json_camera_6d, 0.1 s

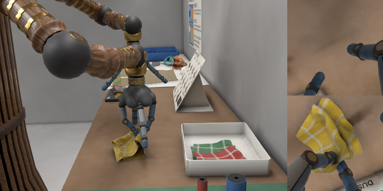R -16 134 1209, 5 96 26, 98 -9 15, 1, tips 0 -9 179, 116 0 177, 0 11 181, -116 0 177. L -37 -35 1500, 4 97 25, -30 -23 93, 70, tips 0 45 179, 144 0 159, 0 -45 179, -146 0 158. Base. Camera 522, -4 -97 -26
{"right": {"position": [-0.016, 0.134, 1.209], "rotation": [-0.170, -0.249, 0.954, 0.984, -0.090, 0.152], "gripper": 0.001, "thumb": [0.000, -0.009, 0.179], "index": [0.116, 0.000, 0.177], "middle": [0.000, 0.011, 0.181], "ring": [-0.116, 0.000, 0.177]}, "left": {"position": [-0.037, -0.035, 1.500], "rotation": [-0.953, 0.115, -0.281, -0.301, -0.228, 0.926], "gripper": 0.070, "thumb": [0.000, 0.045, 0.179], "index": [0.144, 0.000, 0.159], "middle": [0.000, -0.045, 0.179], "ring": [-0.146, 0.000, 0.158]}, "base": [0.000, 0.000, 0.000]}

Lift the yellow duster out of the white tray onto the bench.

{"right": {"position": [-0.010, 0.142, 1.212], "rotation": [-0.169, -0.249, 0.953, 0.984, -0.092, 0.151], "gripper": 0.000, "thumb": [0.000, 0.016, 0.161], "index": [0.116, 0.000, 0.177], "middle": [0.000, -0.028, 0.151], "ring": [-0.116, 0.000, 0.177]}, "left": {"position": [-0.037, -0.035, 1.500], "rotation": [-0.953, 0.115, -0.281, -0.301, -0.228, 0.926], "gripper": 0.070, "thumb": [0.000, 0.045, 0.179], "index": [0.147, 0.000, 0.157], "middle": [0.000, -0.044, 0.179], "ring": [-0.145, 0.000, 0.157]}, "base": [0.000, 0.000, 0.000]}
